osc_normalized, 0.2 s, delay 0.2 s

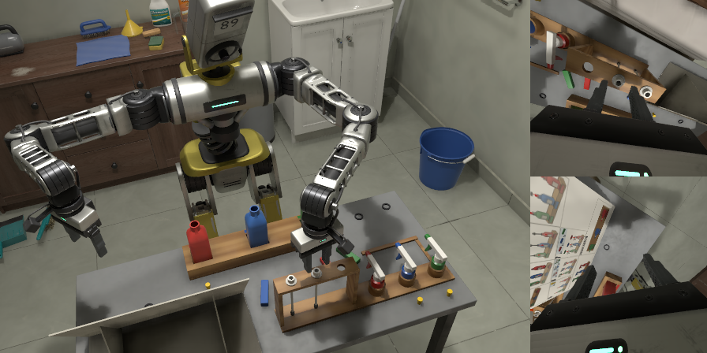R 369 -410 279, 0 0 -100, -76 -65 -1, 84. L 552 94 207, 0 0 -100, 17 -98 0, 39. Base. Camera 1184 -170 1101, -72 18 -67, 29 95 -6

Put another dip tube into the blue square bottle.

[0.000, 0.000, 0.000, 0.000, 0.000, 0.000, -0.52, 0.001, 0.000, -0.067, 0.000, 0.000, 0.000, 0.60, 0.000, 0.000, 0.000]
